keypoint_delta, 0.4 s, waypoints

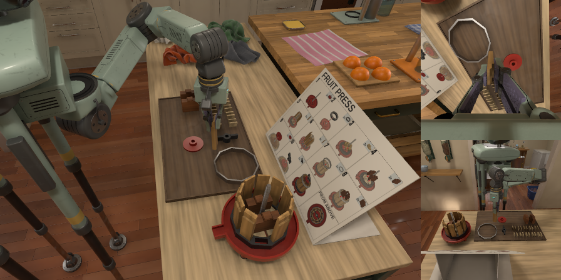R 11 542 606, 6 100 2, -98 5 18, 11. Base. Camera 702, 0 71 70, 100 0 0

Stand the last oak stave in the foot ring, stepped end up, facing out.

R503494375494499521516499499 B500500500
